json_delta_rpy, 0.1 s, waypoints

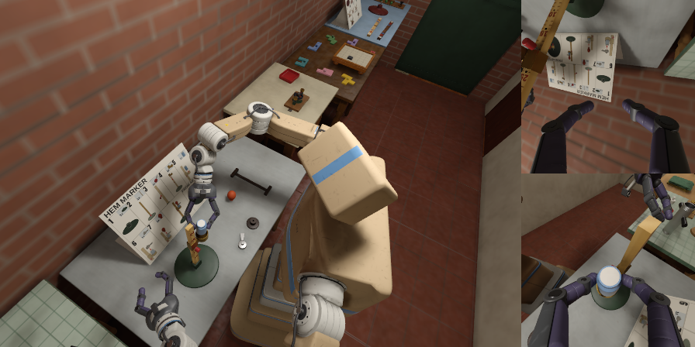R 403 62 281, -20 68 -70, 94 33 6, 29, tips 0 -22 146, 0 24 146. L 476 278 275, 69 -57 -45, 49 82 -28, 42, tips 0 29 146, 0 -29 146. Base. Camera 203 425 1121, 6 -60 -79, -96 -24 11

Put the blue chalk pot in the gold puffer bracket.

{"right": {"position": {"x": 1.1, "y": -0.2, "z": -0.5}, "grip": 0.12, "thumb": {"thumb_x": 0.0, "thumb_y": 19.4, "thumb_z": -7.7}, "index": {"index_x": 0.0, "index_y": -29.4, "index_z": -12.5}}, "left": {"position": {"x": -0.1, "y": -0.4, "z": 0.1}, "rotation": {"roll": -0.2, "pitch": 0.3, "yaw": 0.0}, "grip": 0.34, "thumb": {"thumb_x": 0.0, "thumb_y": 0.1, "thumb_z": 0.0}, "index": {"index_x": 0.0, "index_y": -0.2, "index_z": 0.0}}, "base": {"forward": 0.0, "left": 0.1, "turn_left": 0.0}}
